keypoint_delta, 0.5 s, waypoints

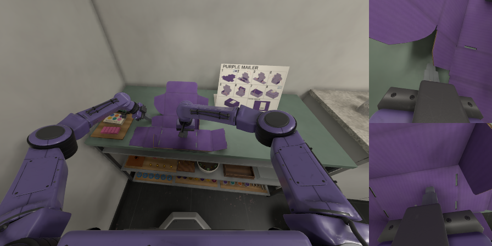R 6 592 429, 0 100 5, 100 0 -5, 0. L -221 585 551, 52 84 18, 4 18 -98, 0. Base. Head 0 49. Camera 1457, 0 75 66, 100 0 0

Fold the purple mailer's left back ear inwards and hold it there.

R500509500500500498500500498 L561472450439527494441528495 B500500500 E502500
